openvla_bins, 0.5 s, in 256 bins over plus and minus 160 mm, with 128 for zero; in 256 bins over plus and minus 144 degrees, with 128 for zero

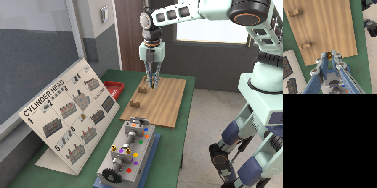R 52 -47 982, 5 82 57, 96 11 -25, 12. Base. Camera 688, -6 -83 -56

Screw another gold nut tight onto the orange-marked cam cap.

105 168 57 126 97 107 0 128 128 128
